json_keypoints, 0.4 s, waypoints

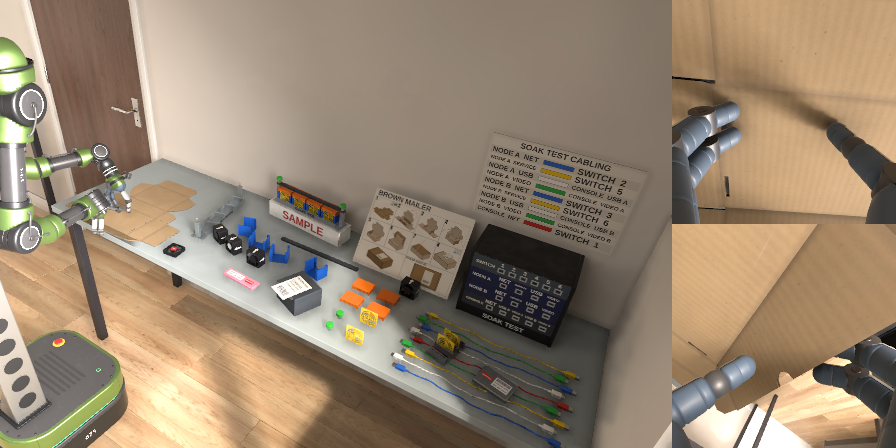R 358 -29 34, 10 36 -93, -67 -66 -33, 44, tips 0 -30 130, 12 33 132, -12 29 130. L 515 51 19, 2 1 -100, 4 -100 -1, 72, tips 0 45 145, 12 -44 147, -12 -44 146. Base. Camera -584 -1607 1143, 74 41 -54, 52 -85 7
{"right": {"points": [345.4, -72.3, 145.3, 379.0, -7.6, 44.8, 336.3, -49.8, 23.6], "thumb": [0.0, -29.9, 129.5], "index": [11.5, 33.1, 132.5], "middle": [-11.5, 28.7, 130.4]}, "left": {"points": [513.5, 50.0, 139.1, 517.1, 4.7, 18.9, 513.6, 96.8, 19.4], "thumb": [0.0, 45.1, 145.5], "index": [11.5, -44.4, 146.6], "middle": [-11.5, -43.8, 146.3]}, "base": [0.0, 0.0, 0.000]}

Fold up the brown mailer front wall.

{"right": {"points": [383.1, -74.5, 174.7, 408.3, -19.1, 69.8, 384.2, -42.6, 57.7], "thumb": [0.0, -12.6, 121.0], "index": [11.5, 18.8, 127.0], "middle": [-11.5, 16.0, 125.8]}, "left": {"points": [504.6, 51.2, 122.7, 505.7, 4.7, 2.1, 502.9, 100.8, 3.3], "thumb": [0.0, 47.0, 146.9], "index": [11.5, -43.4, 146.9], "middle": [-11.5, -46.7, 147.5]}, "base": [-0.1, -0.5, 0.000]}
